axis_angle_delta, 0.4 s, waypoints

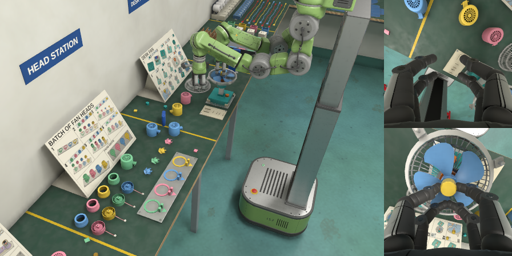R 484 -18 185, 2 -3 -100, -32 95 -4, 19, tips 19 -17 145, 18 19 145, -18 3 145, -18 -6 145. L 526 215 219, 0 0 -100, 50 -87 0, 39, tips 18 28 146, 18 -27 147, -18 -28 146, -18 28 147. Base. Camera 3 1636 1197, 28 -72 -64, -92 -38 3

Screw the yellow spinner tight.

right position: 0.0 -0.2 0.2; rotation: -0.11 -0.05 -0.99 4.2; gripper: 0.5; thumb: 0.0 3.4 -2.1; index: 0.0 -4.8 -3.5; middle: 0.0 -4.5 -4.3; ring: 0.0 4.6 -4.1
left position: 0.0 0.0 0.0; gripper: 4.0; thumb: 0.0 0.0 0.1; index: 0.0 0.1 0.0; middle: 0.0 0.0 0.0; ring: 0.0 0.0 -0.1
base: 0.1 0.0 0.0
